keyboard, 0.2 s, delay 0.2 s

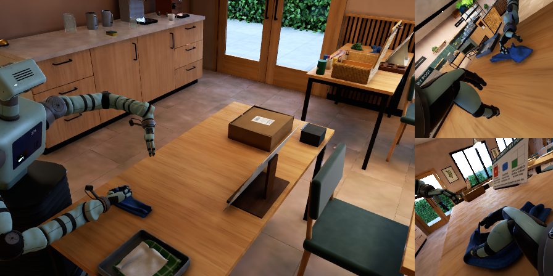R -354 919 1130, -11 28 95, 99 0 12, 50, tips 8 6 104, 18 67 108, 4 70 105. L -253 859 1342, 5 98 -17, -32 17 93, 53, tips 13 -7 105, 17 -72 106, 3 -72 105. Base. Camera 968, 1 50 87, 100 -2 0

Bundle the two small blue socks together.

R> d2 r6 s12 k2 z3 index 0 2 -1 L> a10 f2 s13 e2 z8
